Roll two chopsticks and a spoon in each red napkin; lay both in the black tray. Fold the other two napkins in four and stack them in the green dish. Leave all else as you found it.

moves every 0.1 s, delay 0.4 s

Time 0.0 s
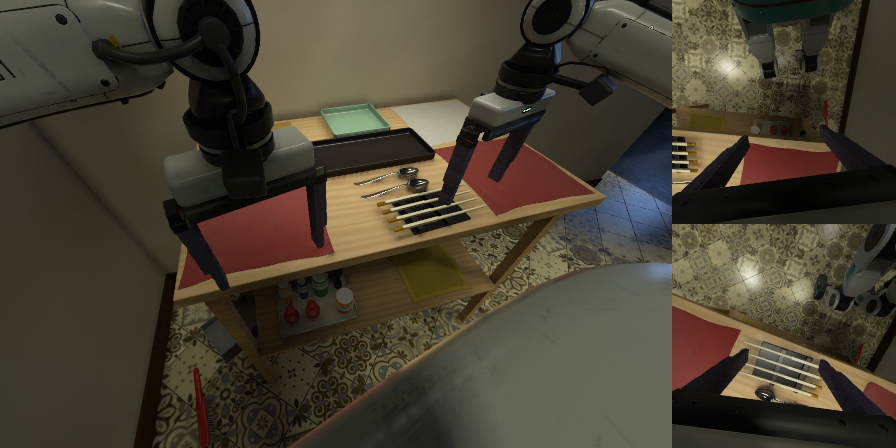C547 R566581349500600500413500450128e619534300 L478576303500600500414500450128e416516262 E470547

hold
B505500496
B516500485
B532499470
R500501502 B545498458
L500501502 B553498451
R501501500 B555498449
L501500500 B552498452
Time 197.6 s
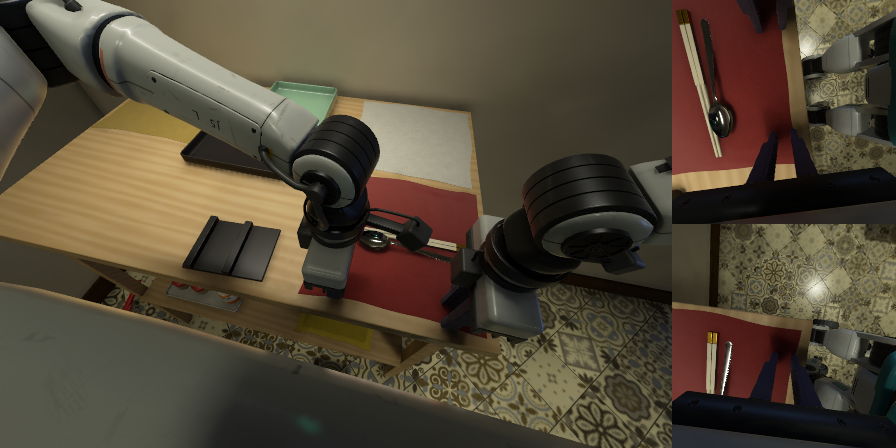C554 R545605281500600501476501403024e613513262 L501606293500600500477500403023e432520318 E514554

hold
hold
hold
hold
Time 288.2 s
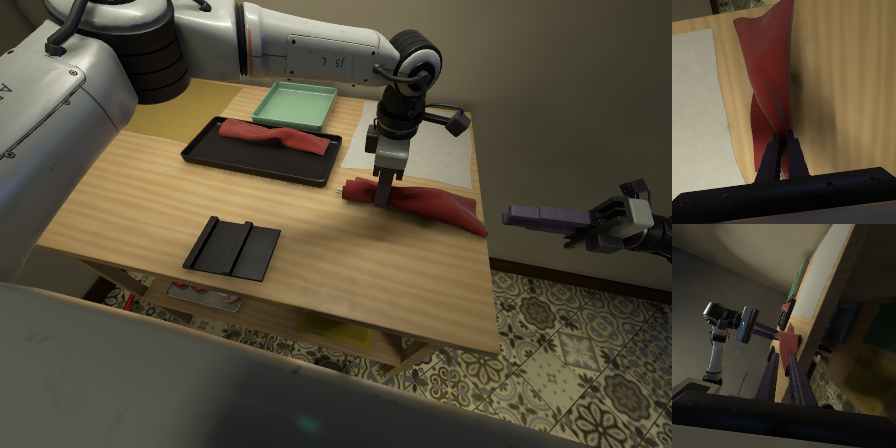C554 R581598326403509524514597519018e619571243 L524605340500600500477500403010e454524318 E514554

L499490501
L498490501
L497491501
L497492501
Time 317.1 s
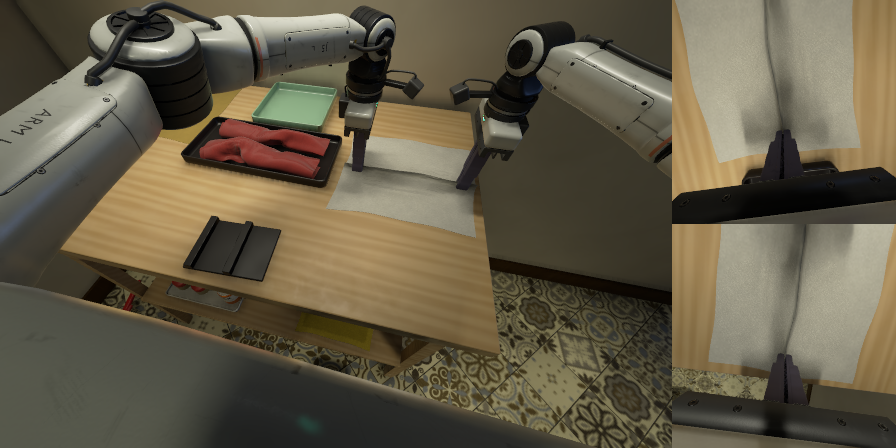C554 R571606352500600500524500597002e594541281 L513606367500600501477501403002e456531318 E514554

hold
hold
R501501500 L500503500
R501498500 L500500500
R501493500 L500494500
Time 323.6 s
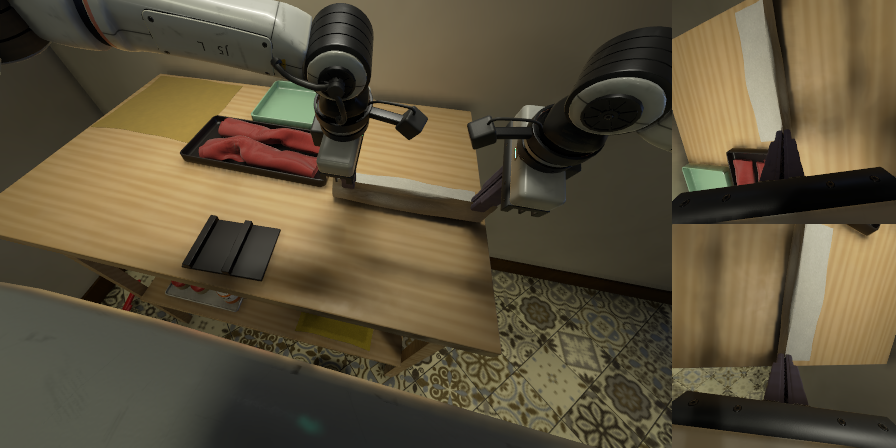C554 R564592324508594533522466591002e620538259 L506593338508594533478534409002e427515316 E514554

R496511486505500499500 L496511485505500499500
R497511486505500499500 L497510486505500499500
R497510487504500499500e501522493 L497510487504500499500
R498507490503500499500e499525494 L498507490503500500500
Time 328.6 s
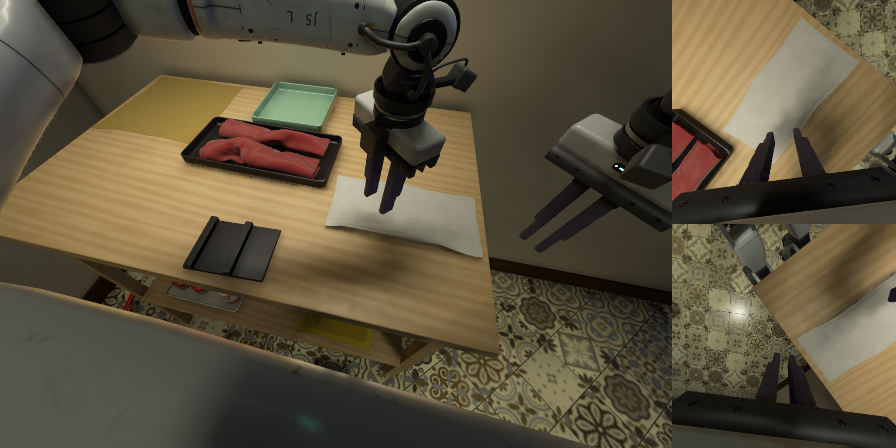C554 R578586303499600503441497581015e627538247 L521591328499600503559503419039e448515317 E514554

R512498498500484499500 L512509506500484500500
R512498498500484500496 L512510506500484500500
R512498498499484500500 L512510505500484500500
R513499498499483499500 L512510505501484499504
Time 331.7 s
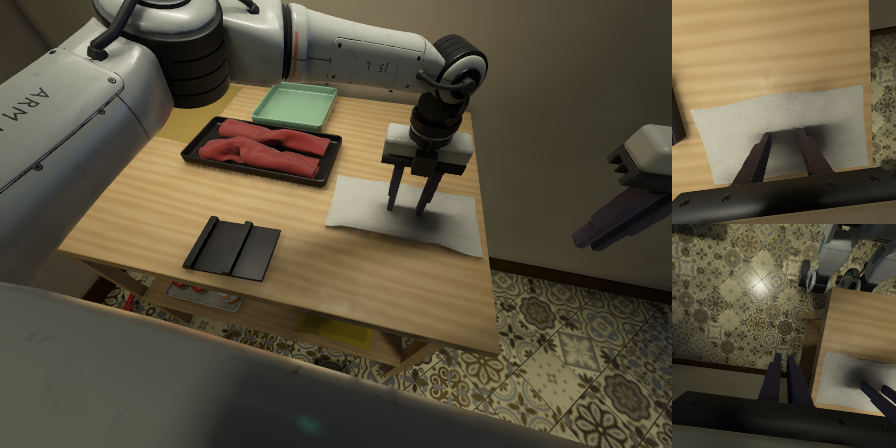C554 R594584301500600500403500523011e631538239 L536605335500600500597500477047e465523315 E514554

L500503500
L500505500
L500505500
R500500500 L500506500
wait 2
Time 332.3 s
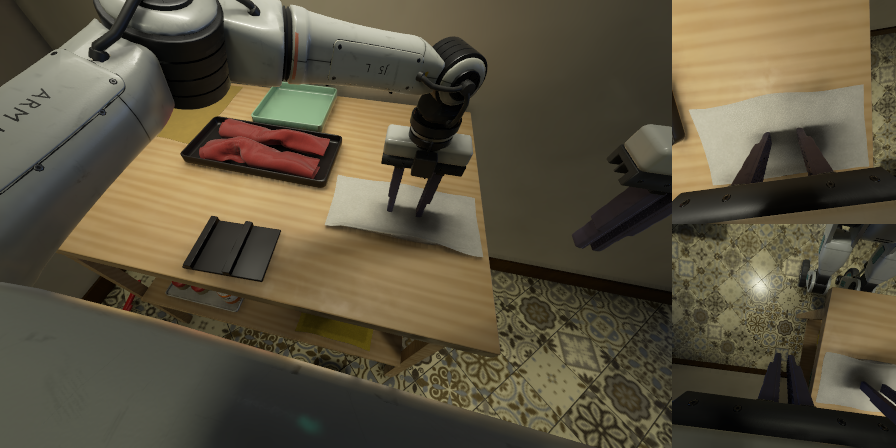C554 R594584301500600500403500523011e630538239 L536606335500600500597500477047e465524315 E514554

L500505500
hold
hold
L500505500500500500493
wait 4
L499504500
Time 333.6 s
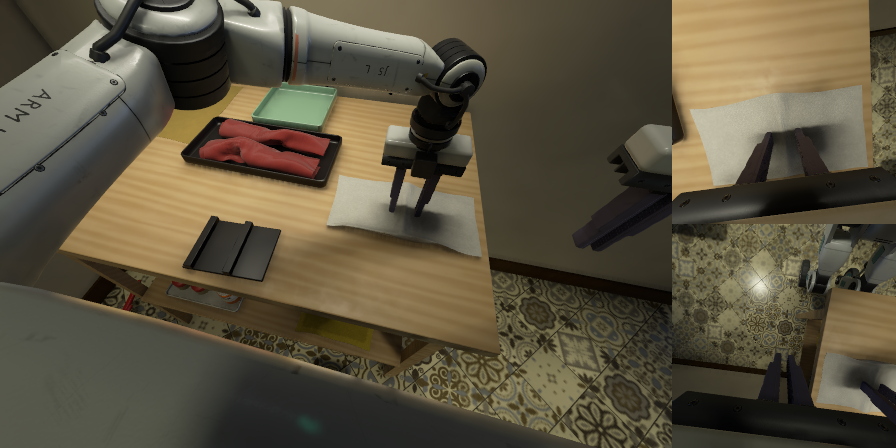C554 R594584301500600500403500523011e631538239 L536606335500600500597500477040e465524315 E514554

L499505500500500501493
hold
hold
L499505500
L499505500499500500495
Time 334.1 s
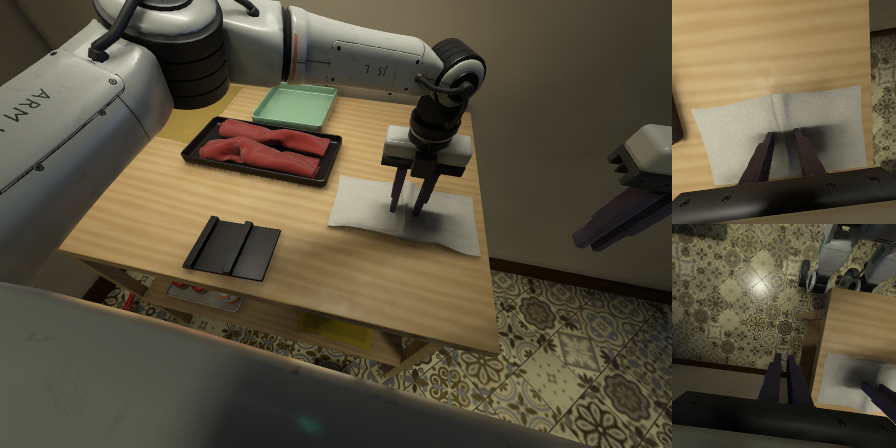C554 R594584301500600500403500523011e631538239 L536606335500600500597500477030e465524315 E514554

hold
hold
hold
L499505500500500501494
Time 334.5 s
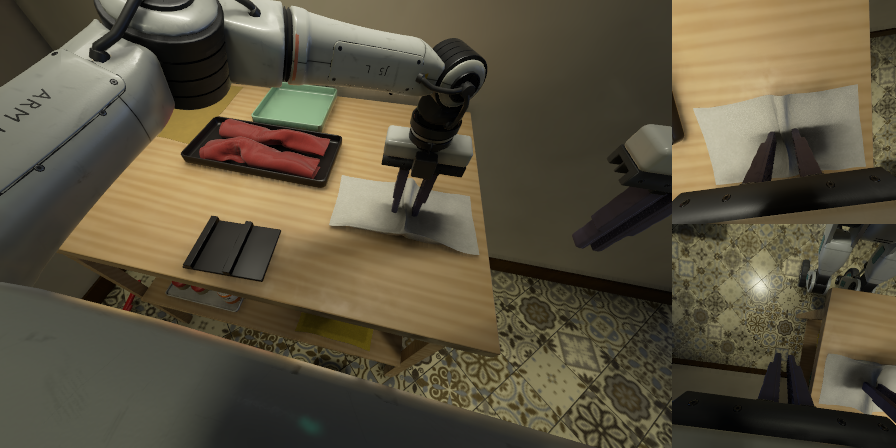C554 R594584301500600500403500523011e631538239 L536606335500600500597500477025e465524315 E514554

hold
hold
hold
L499505500500500500494
hold
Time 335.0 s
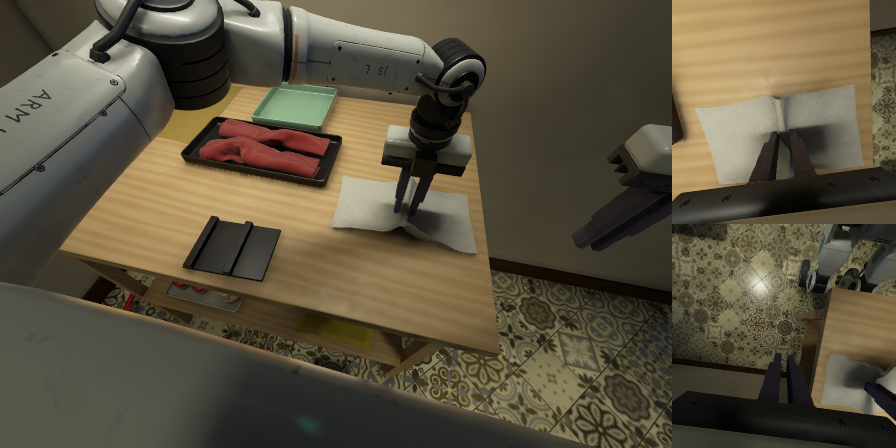C554 R594584301500600500403500523011e631538239 L536606335500600500597500477020e465524315 E514554

hold
hold
L499505500500501501495
hold
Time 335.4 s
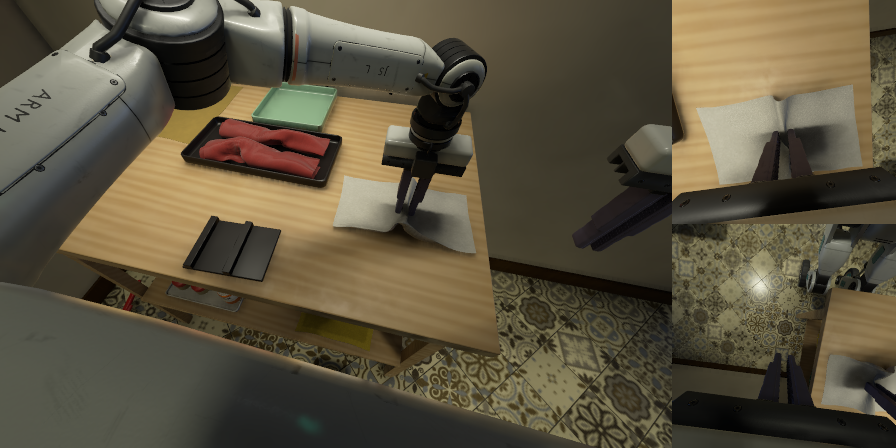C554 R594584301500600500403500523011e631538239 L536606335500600500597500477015e465524315 E514554

hold
hold
L498505500500500500495
hold
L498505500499500501503
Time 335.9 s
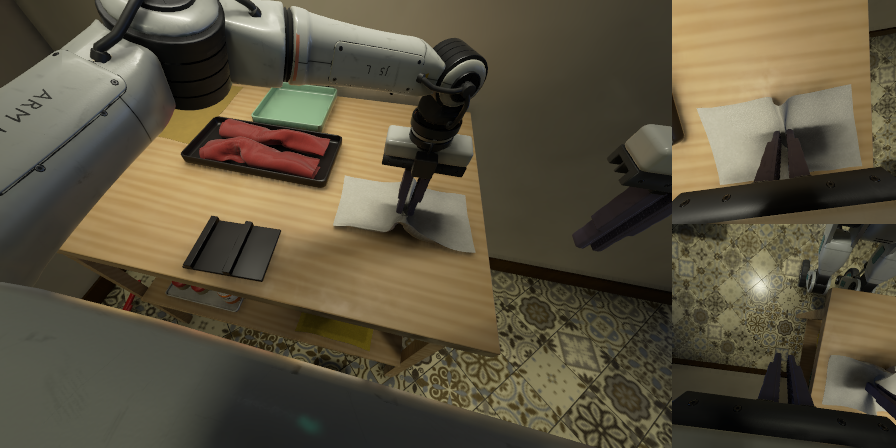C554 R594584301500600500403500523011e631538239 L536606335500600500597500476011e465524315 E514554

hold
L498506500500500501495
hold
hold
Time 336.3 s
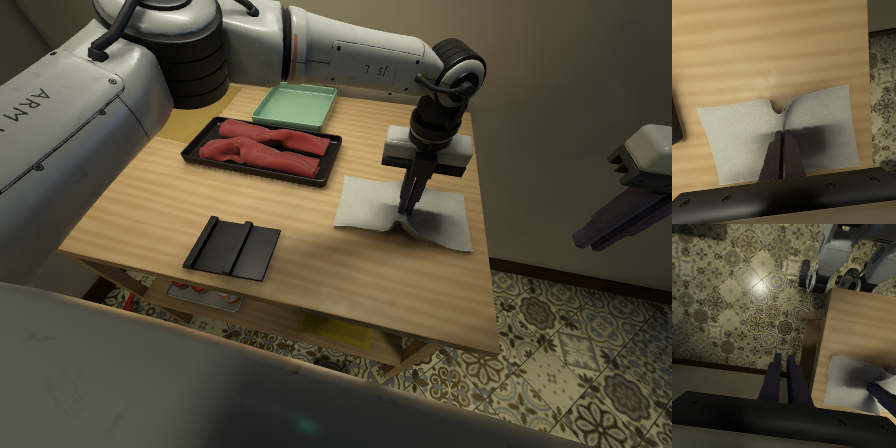C554 R594584301500600500403500523011e631538239 L536606335500600500597500476004e465524315 E514554

hold
L498505500
hold
hold
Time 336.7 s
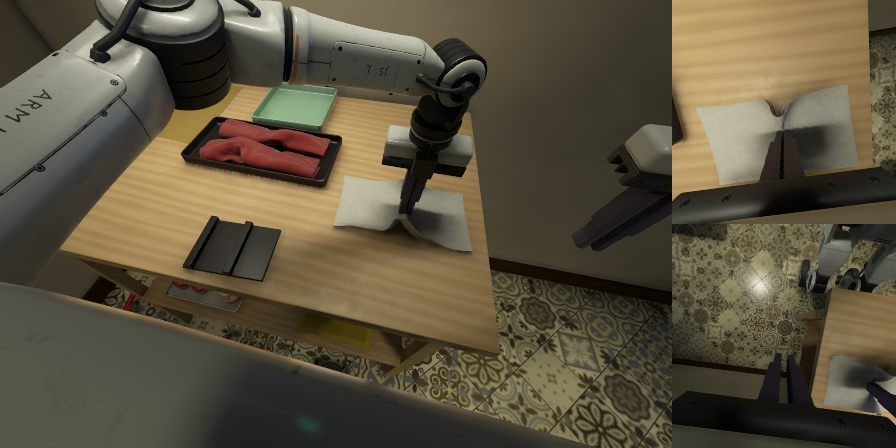C554 R594584301500600500403500523011e630538239 L536606335500600500597500476002e465524315 E514554

hold
L499500500
L498499500
L499494500
L500488500
L500484500
L500483500
L500483500
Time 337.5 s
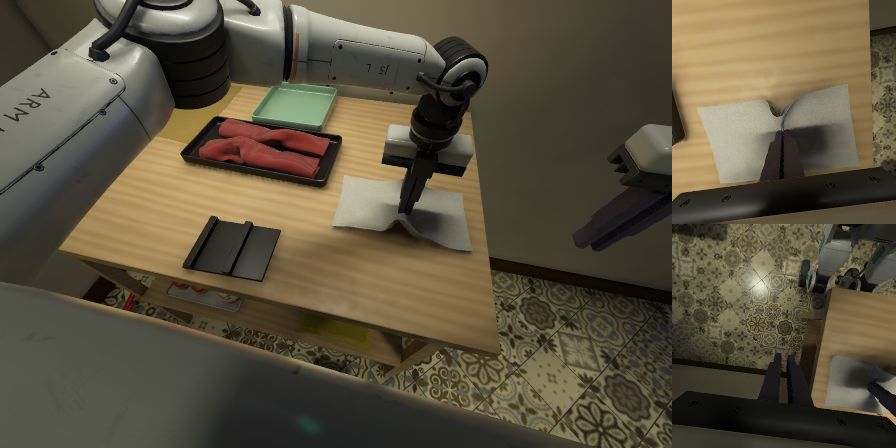C554 R594584301500600500403500523011e630538239 L536605335499600500597500476002e465523315 E514554

L500483500
L500483501500499500500
L500483500
L500483500
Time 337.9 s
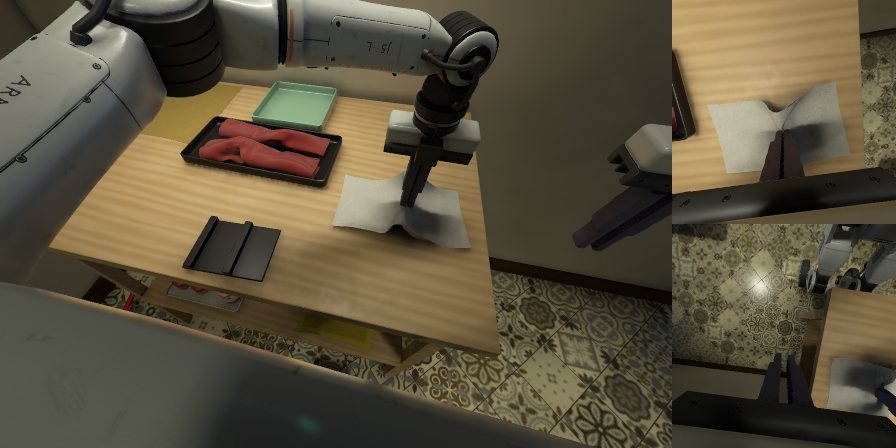C554 R594584301500600500403500523011e631538239 L536598335500600500597500476002e464520315 E514554

L500483500
L500484500
L500484500
L500483500
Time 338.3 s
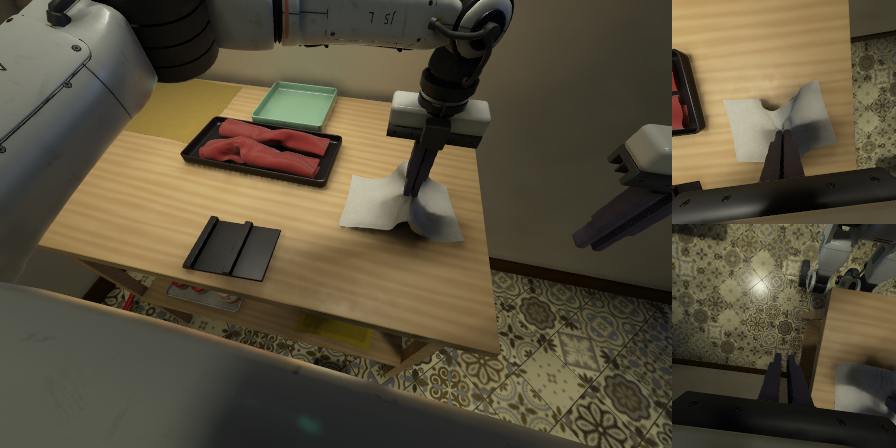C554 R594584301500600500403500523011e630538239 L536590335500600500597500477002e464516314 E514554

L500483500
L500484500
L500484501
L499483501
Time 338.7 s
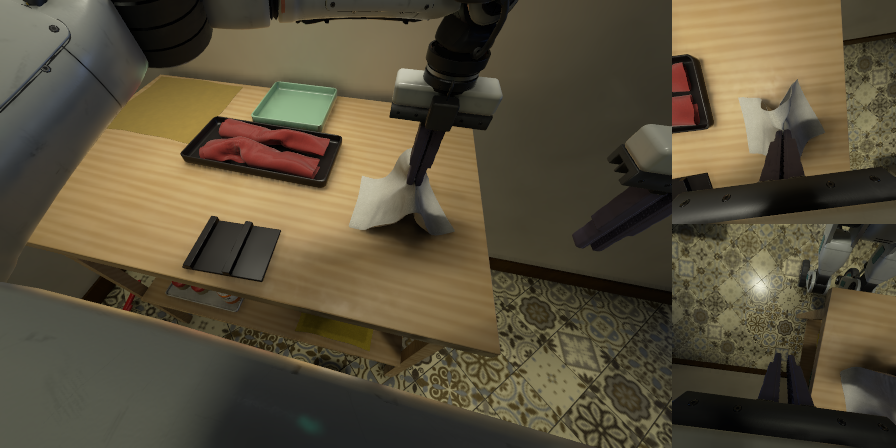C554 R594584301500600500403500523011e630538239 L536584335500600500597500477002e464513313 E514554

L498483501
L498483501
L498484502
L499485501
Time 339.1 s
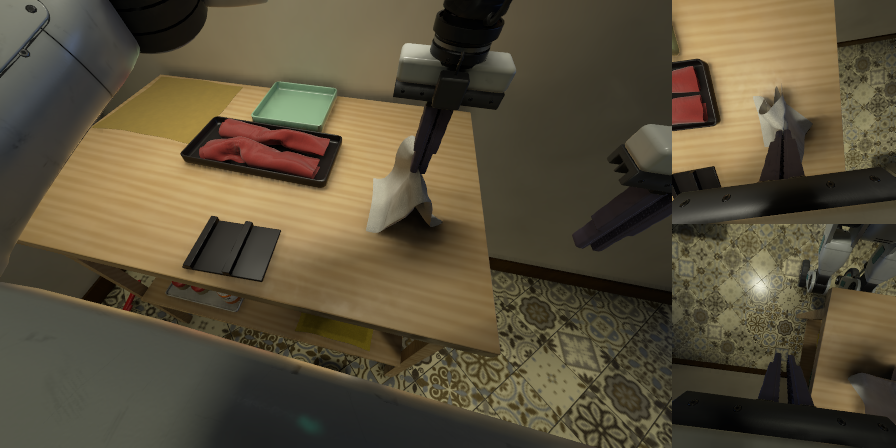C554 R594584301500600500403500523011e630538239 L535576335500600500597500477002e464510312 E514554

L499485501
L499489501
L499494501
L500497501
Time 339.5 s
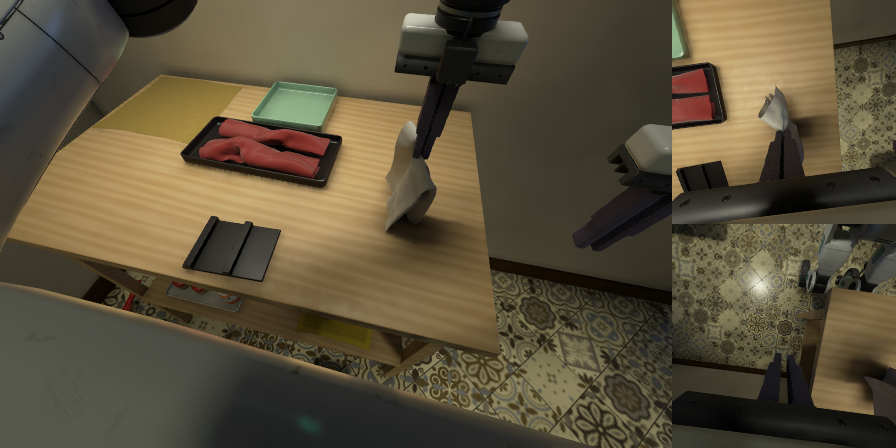C554 R594584301500600500403500523011e630538239 L535569336500600500597500477002e464507311 E514554

L500499500
hold
hold
hold
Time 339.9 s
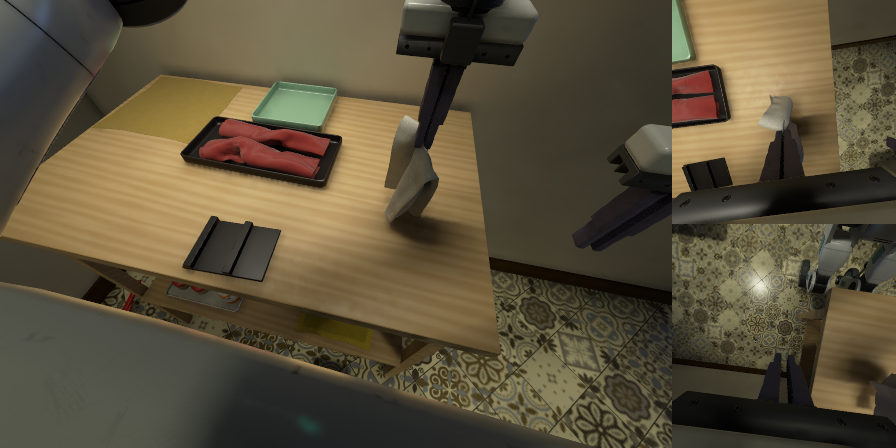C554 R594584301500600500403500523011e630538239 L534565336500600500597500477002e464505310 E514554

hold
hold
hold
hold
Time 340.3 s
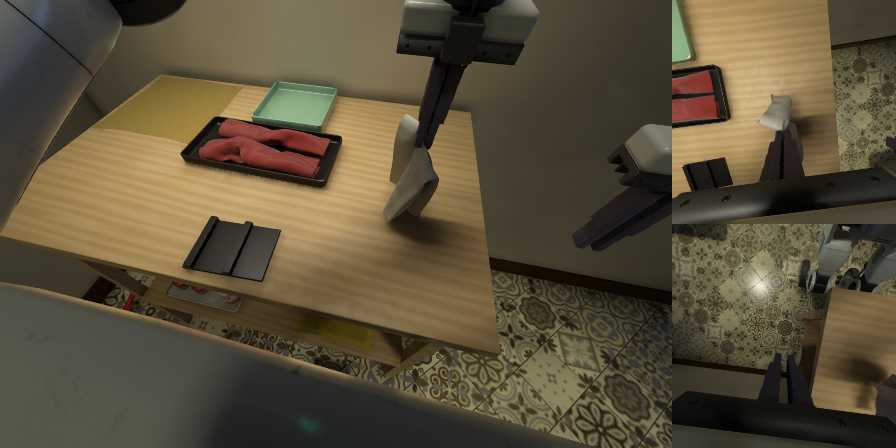C554 R594584301500600500403500523011e630538239 L534565336500600500597500477002e464505310 E514554

hold
hold
hold
hold
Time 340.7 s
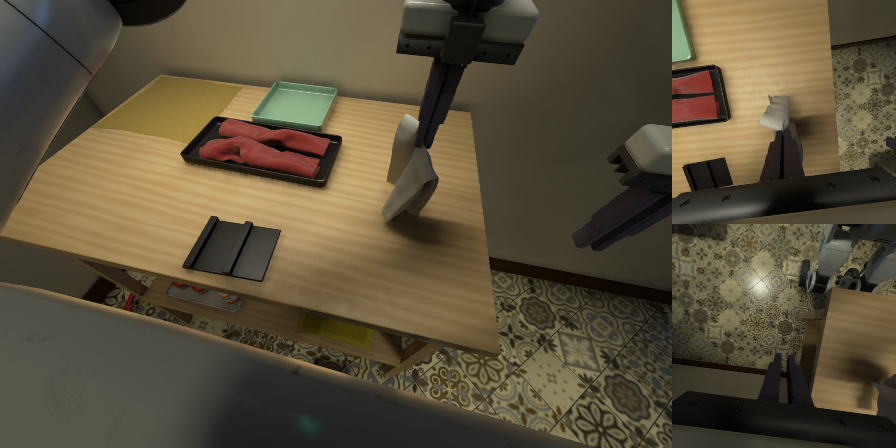C554 R594584301500600500403500523011e630538239 L534565336500600500597500477002e464505310 E514554

hold
hold
hold
hold
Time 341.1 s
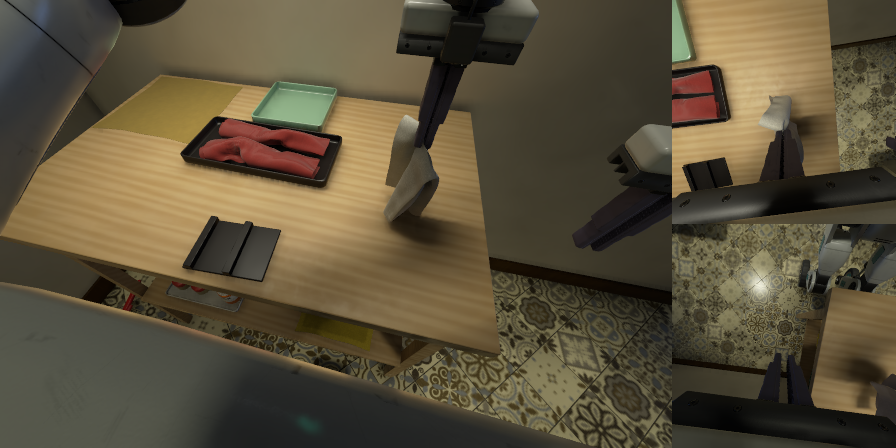C554 R594584301500600500403500523011e630538239 L534565336500600500597500477002e464505310 E514554

hold
hold
hold
hold
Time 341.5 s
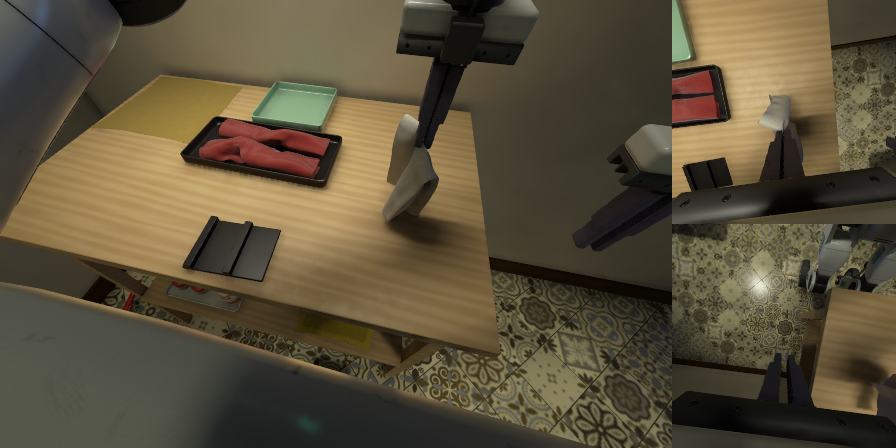C554 R594584301500600500403500523011e630538239 L534565336500600500597500477002e464505310 E514554

hold
hold
hold
hold
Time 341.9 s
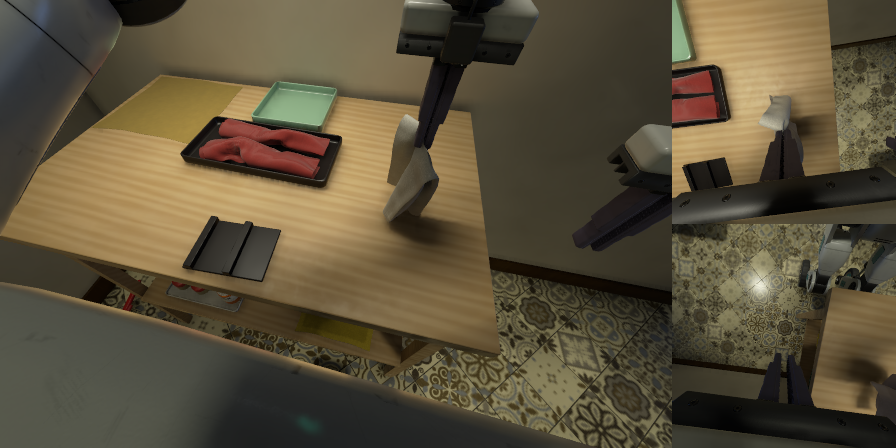C554 R594584301500600500403500523011e630538239 L534565336500600500597500477002e464505310 E514554

R500500500500498500500 L498499501500502500500
R499500500500495500500 L495498502500505500500
R499500500500491500500 L491496504500509500500
R499500500500488500500 L488495506500512500500
R499500500500487500500 L486495506500514500500
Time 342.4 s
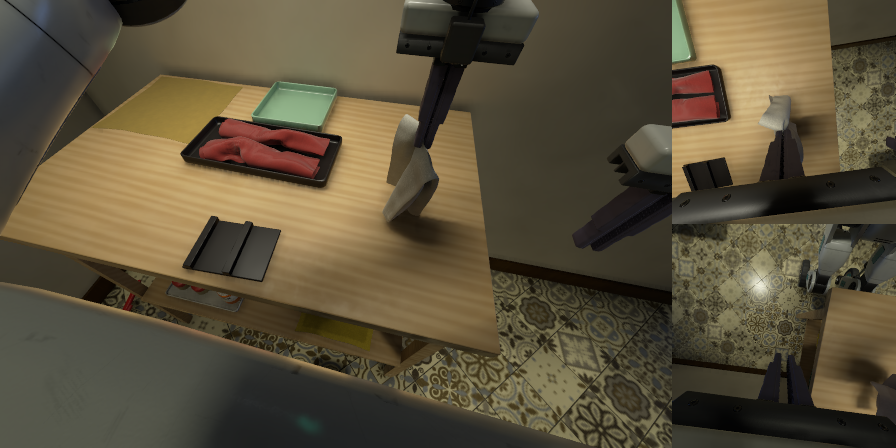C554 R594584301500600500403500523011e630538239 L534565336500600500597500477002e464505310 E514554

R499500500500486500500 L485495506499515500500
R499500501500486500500 L485495506499515500500
R499500501500486500500 L486495507500515500500
R500500500500486500500 L486495507500515500500
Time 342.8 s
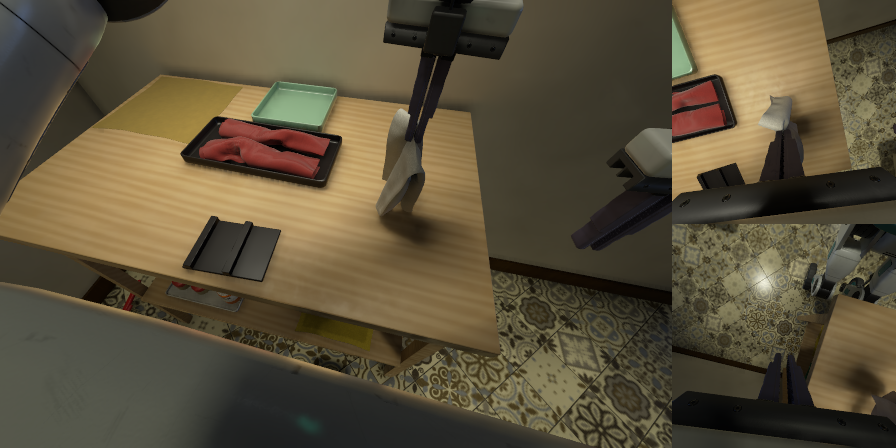C554 R594584301500600500400500506011e630538239 L529563338500600500592500460002e460505311 E514554

R500500500500486500500 L485494507500515500500
R499500500500486500500 L485495506500514500500
R499500500500486500500 L486495506500514500500
R499500500500486500500 L486495507500515500500
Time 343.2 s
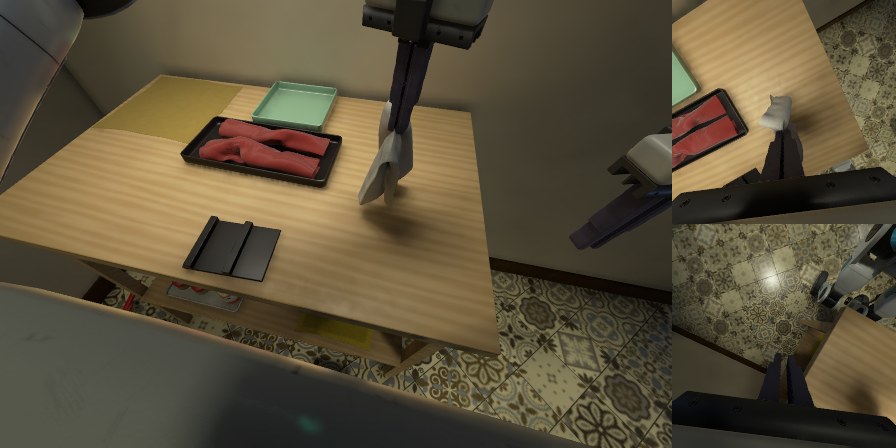C554 R593584301500600500401500485011e630538240 L523561341500600500580500440002e455505312 E514554

R499500500500486500500 L485494507500515500500
R499500500500485500500 L485495507500515501500
R499500500500485500500 L485495507500515500500
R500500500500486500500 L483496510501514500500
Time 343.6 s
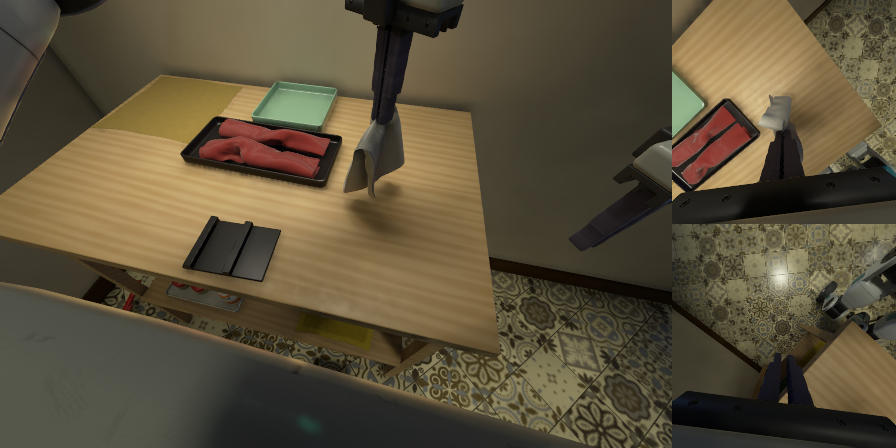C554 R593584301500600500407500464011e630538240 L517559344500600500565500424002e449505313 E514554

R499500500500486500500 L481497513503514501500
R499500501500486500500 L479498516504514501500
R499500501500486500500 L478498518505514501500
R499500500500486500500 L477499519506513501500
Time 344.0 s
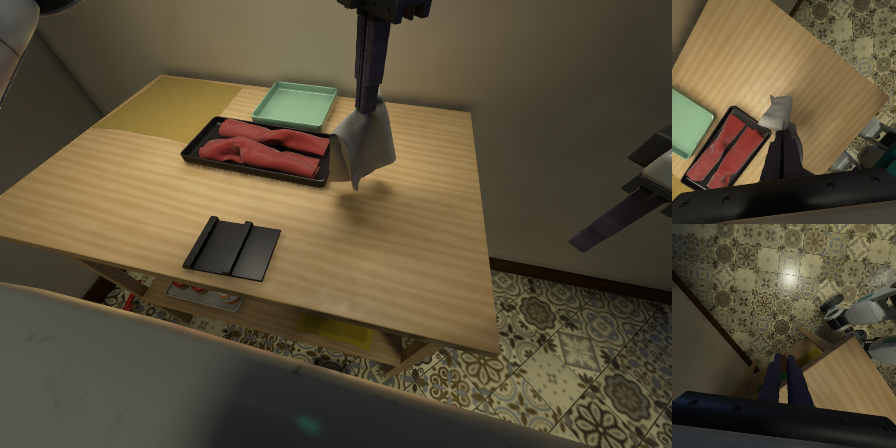C554 R592584301500600500416500446011e630539240 L511557347500600500549500413002e446505314 E514554

R499500500500486500500e500498500 L476499519506513501500
R500500500500486500500 L476499519506513501500
R500500500500486500500 L477499520506514500500
R499500500500486500500 L477499520506514500500
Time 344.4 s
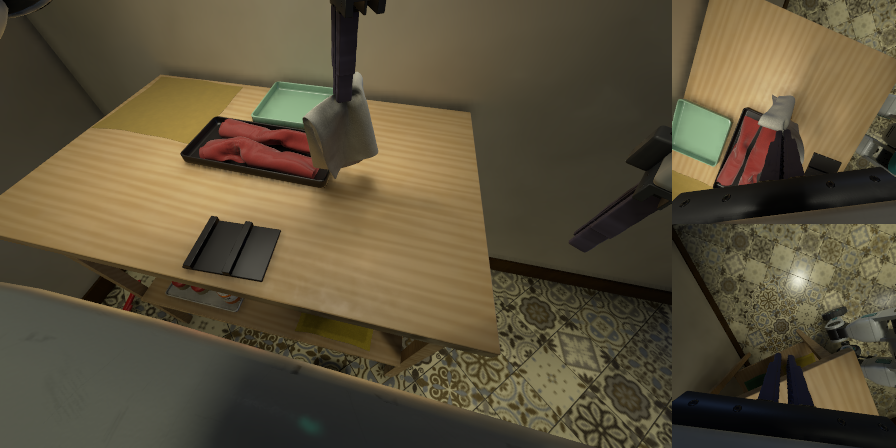C554 R592584301500600500429500430011e630539240 L501556354499600507529507405002e439505314 E514554

R499500500500486500500 L477499520506513501500
R499500500500486500500 L477499519506513501500
R499500500500486500500 L478499519506513501500
R499500501500486500500 L478498519506513501500
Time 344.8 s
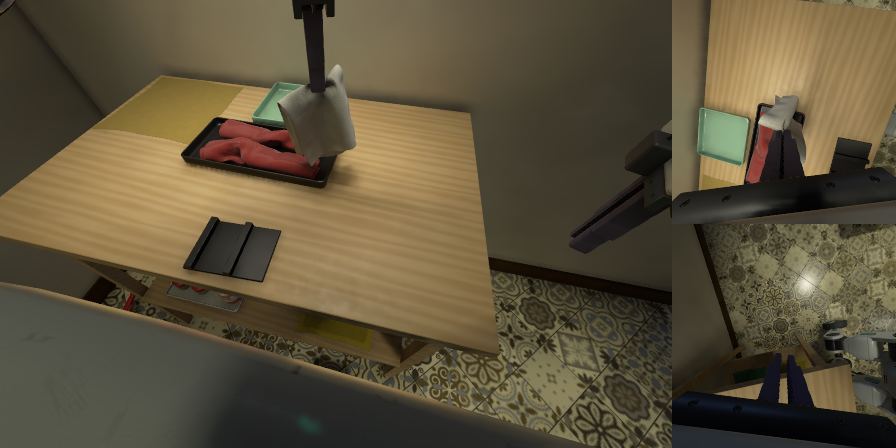C554 R592584301500600500448500415011e630539241 L490556363502599517507517402002e427507313 E514554

R499500501500487500500e500494501 L479499518506512501500
R500500500500491500500 L485499513504509500500e487501495
R500499500500495500500e502493497 L491499508503506500500
R500500500
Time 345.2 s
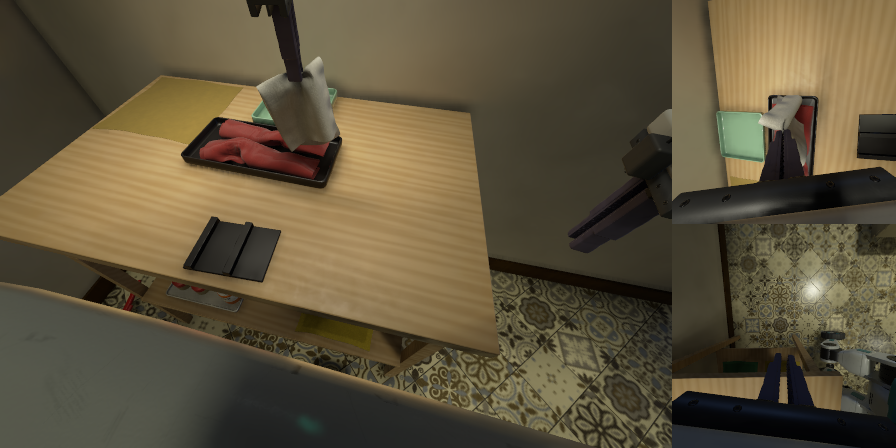C554 R591584302500600499467499405011e630539241 L480555372504597525487525404002e418509312 E514554

R500500500500499500500
L500500500
hold
hold
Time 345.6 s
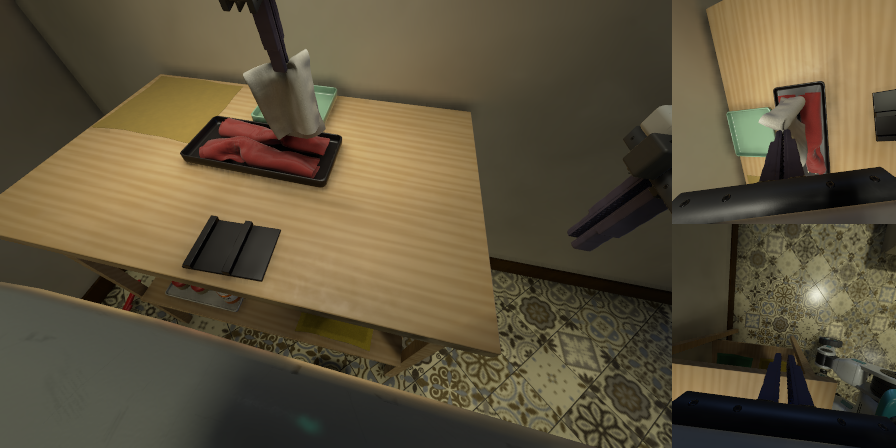C554 R591583302500600499477499403011e630536241 L475554376507595529478530407002e415508310 E514554

hold
hold
hold
hold
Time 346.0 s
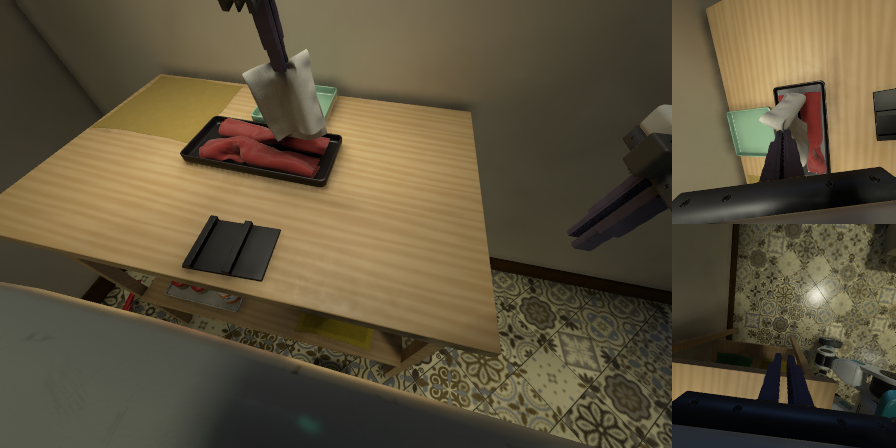C554 R591583302500600499477499403011e630536241 L475554376507595529478530407002e414509310 E514554

hold
hold
hold
hold
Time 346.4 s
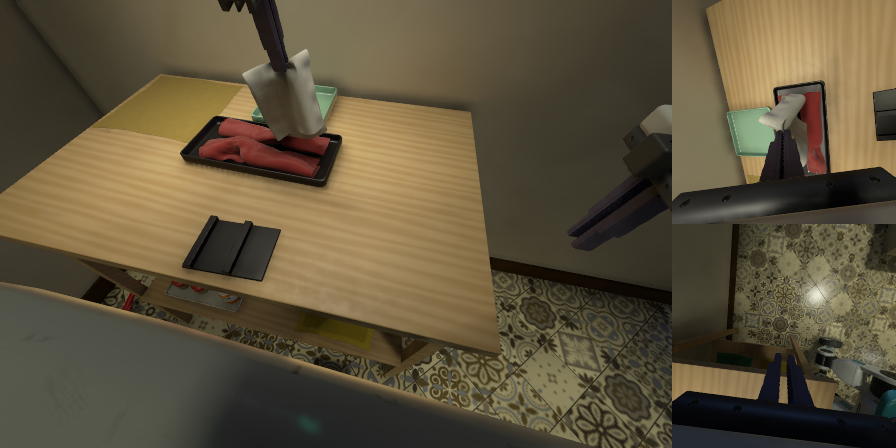C554 R591583302500600499477499403011e630536241 L475554376507595529478530407002e414509310 E514554

hold
hold
hold
hold
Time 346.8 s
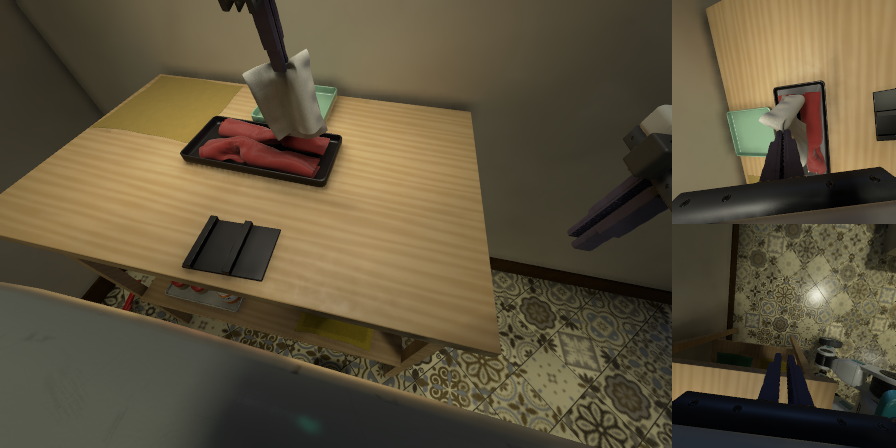C554 R591583302500600499477499403011e630536241 L475554376507595529478530407002e414509310 E514554

hold
hold
hold
hold
